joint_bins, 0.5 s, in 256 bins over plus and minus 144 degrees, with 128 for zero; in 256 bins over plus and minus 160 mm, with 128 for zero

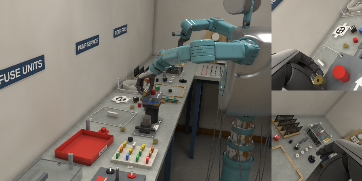R joints 110 62 -98 123 70 -115 129, 427 -361 270, 0 0 -100, 26 -97 0, 96, tips 15 -12 123, 24 105 124, 6 106 125. L joints 111 58 -119 114 61 -45 53, 513 243 177, -1 0 -100, -96 29 1, 17, tips 14 -32 124, 24 -63 125, 6 -64 125. Torso joints 327. Base. Camera 166 1733 699, 25 -92 -32, -96 -27 4

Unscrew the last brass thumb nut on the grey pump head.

128 128 128 128 128 128 128 255 128 128 128 128 128 128 128 128 128 123 113 135 124 128 91 180 5 128 128 128 128 128 128 128 128 128 126 128 128 128
